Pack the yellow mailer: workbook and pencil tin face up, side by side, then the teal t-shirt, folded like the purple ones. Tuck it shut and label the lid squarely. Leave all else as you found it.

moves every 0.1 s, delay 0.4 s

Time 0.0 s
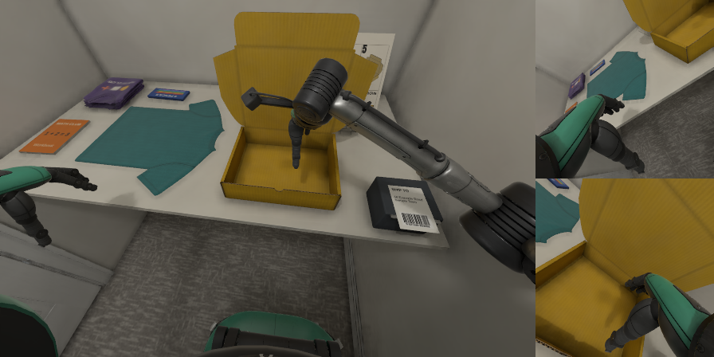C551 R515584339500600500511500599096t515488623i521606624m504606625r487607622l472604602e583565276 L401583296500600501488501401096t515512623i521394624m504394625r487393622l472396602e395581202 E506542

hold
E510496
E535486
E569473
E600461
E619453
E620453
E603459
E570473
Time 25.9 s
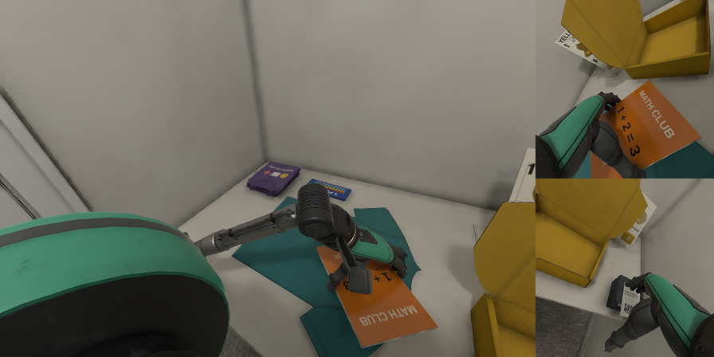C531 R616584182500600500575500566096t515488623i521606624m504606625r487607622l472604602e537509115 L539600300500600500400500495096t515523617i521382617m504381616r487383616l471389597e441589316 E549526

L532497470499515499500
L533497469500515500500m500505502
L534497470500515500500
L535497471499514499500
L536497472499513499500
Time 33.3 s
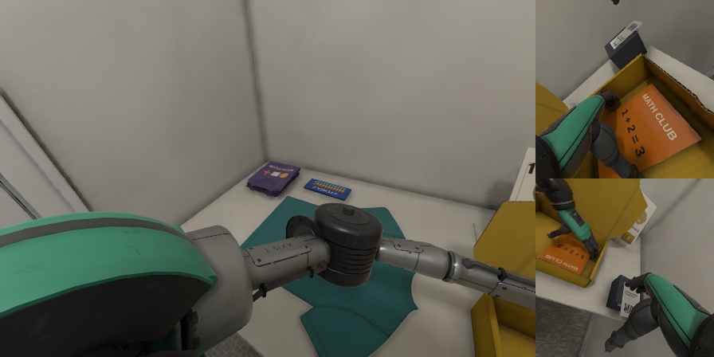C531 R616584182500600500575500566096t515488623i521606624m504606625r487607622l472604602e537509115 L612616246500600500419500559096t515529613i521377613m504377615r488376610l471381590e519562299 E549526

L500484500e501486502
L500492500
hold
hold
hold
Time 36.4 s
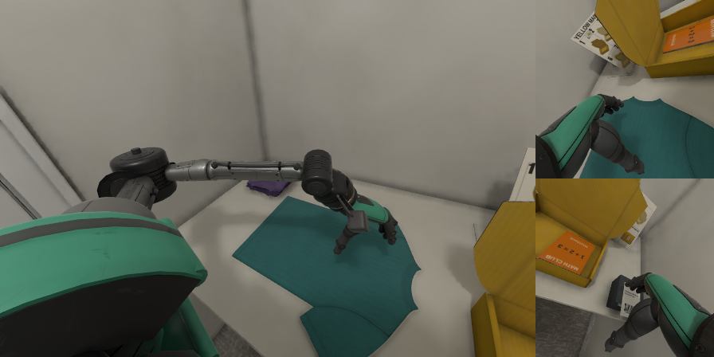C531 R616584182500600500575500566096t515488623i521606624m504606625r487607622l472604602e537509115 L539595329500600499402500478096t515513622i521391622m504391624r488392621l472397603e431545332 E549526

L497505551500487500500t500492502i500507502m500506501
L499505551501487500500t500498501i500504502m500504501r499502500l500503502
L500507550501487500500
L502507550501487500500t500502500
L504507549501487500500r500501500l500499500
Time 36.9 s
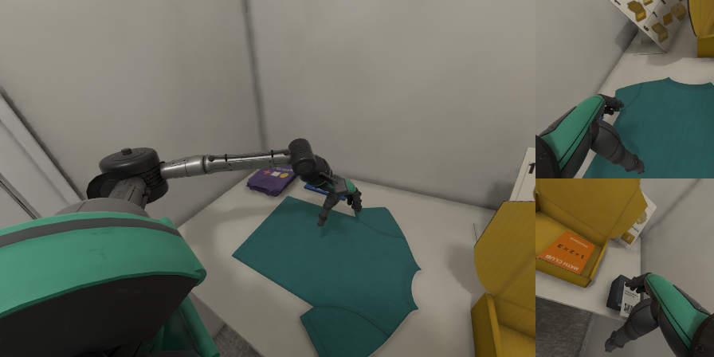C531 R616584182500600500575500566096t515488623i521606624m504606625r487607622l472604602e537509115 L537596353500600499410500457096t515510623i521395624m504394624r488394622l472396602e430544331 E549526

L505508548501488500500i500501500m500501500
L507510548501490500500
L509513547501491500500t500499500r500501500l500501500
L510516547501492500500m500501500
L512517546501492500500t500499500m500501500r500501500e541506504
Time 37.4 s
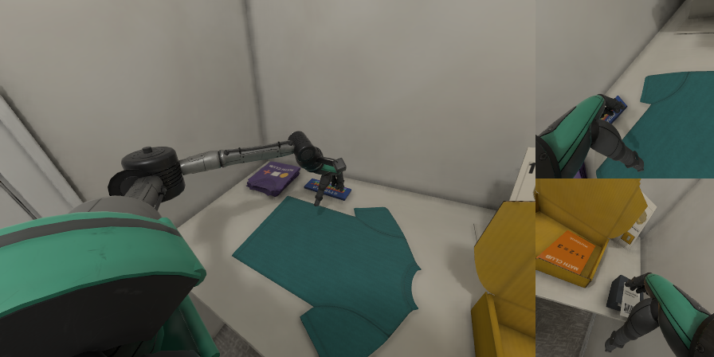C531 R616584182500600500575500566096t515488623i521606624m504606625r487607622l472604602e537509115 L538600380500600499422499437096t515509624i521397625m504397625r487396622l472398604e440546335 E549526

L512516541501493500500i500501500
L512514535501494500500
L510512526501495499500
L508508517502496499500
L504504509
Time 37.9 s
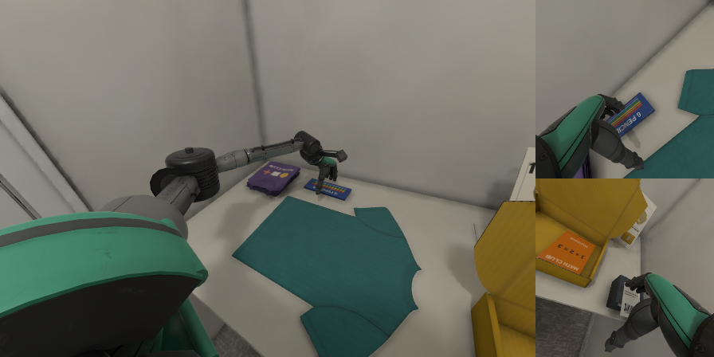C531 R616584182500600500575500566096t515488623i521606624m504606625r487607622l472604602e537509115 L543608404499600499432499427095t515508624i521398625m504398625r487397622l473402606e460550337 E549526

hold
hold
hold
L501504501
L502508503
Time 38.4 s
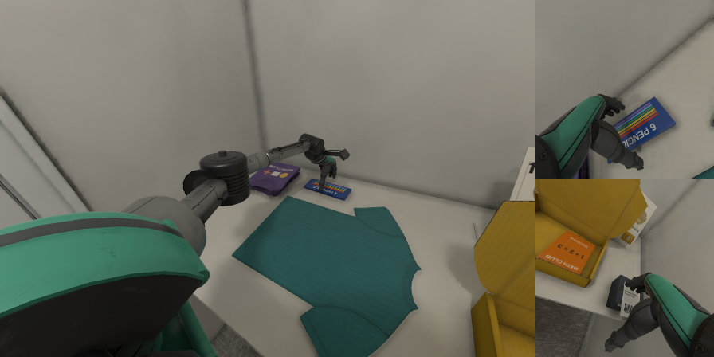C531 R616584182500600500575500566096t515488623i521606624m504606625r487607622l472604602e537509115 L546612413500600500436500423094t515508624i521399625m504398625r487397622l473402606e471552335 E549526

L503509504
L503508504500499500500
L502509504
L501509503
L501506502
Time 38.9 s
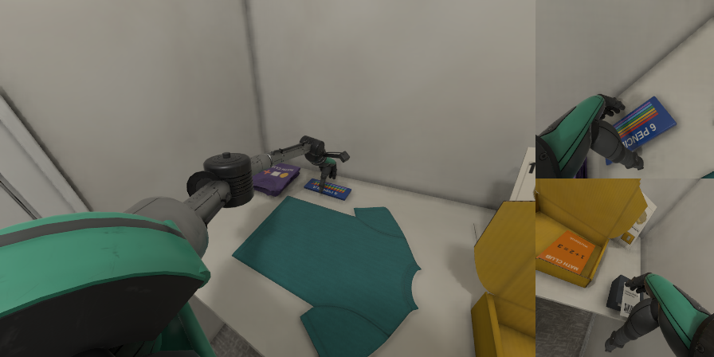C531 R616584182500600500575500566096t515488623i521606624m504606625r487607622l472604602e537509115 L547615414500600500437500423094t515508624i521399625m504398625r487397622l473402606e474554334 E549526

hold
L500499500
hold
hold
hold
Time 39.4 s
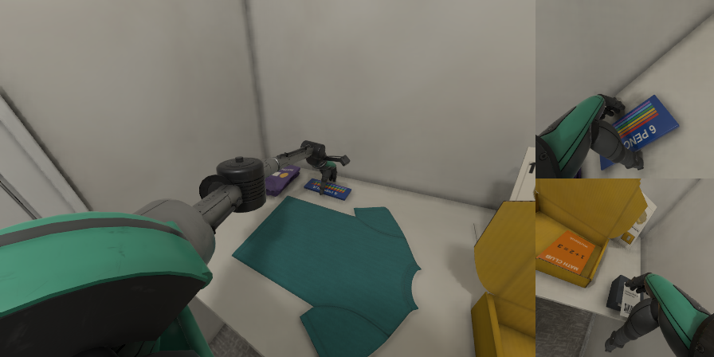C531 R616584182500600500575500566096t515488623i521606624m504606625r487607622l472604602e537509115 L548618415500600500437500422094t515508624i521399625m504398625r487397622l473402606e480555333 E549526

L500501500
L500502500
L500503500
L500503500
L500503500
L500503500
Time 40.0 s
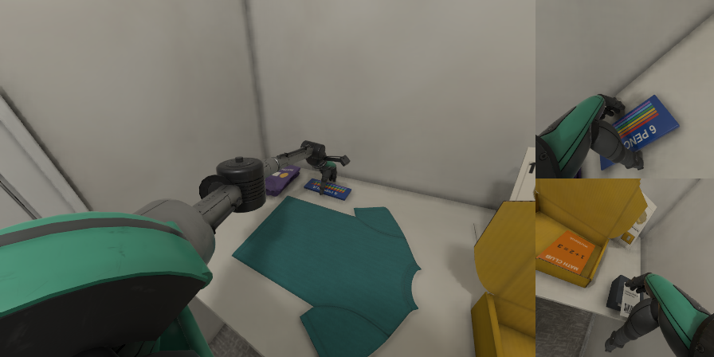C531 R616584182500600500575500566096t515488623i521606624m504606625r487607622l472604602e537509115 L548619415500600500437500422094t515508624i521399625m504398625r487397622l473402606e479556333 E549526

L500503499
L500503499
L500504500
L500504500
L500500500
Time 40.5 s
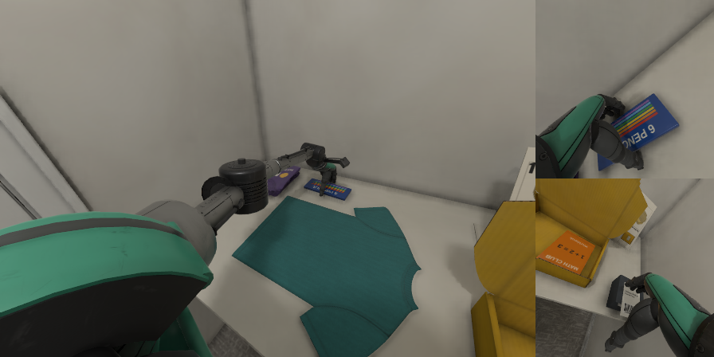C531 R616584182500600500575500566096t515488623i521606624m504606625r487607622l472604602e537509115 L548620415500600500437500422094t515508624i521399625m504398625r487397622l473402606e480556332 E549526

hold
hold
hold
L499500499
hold
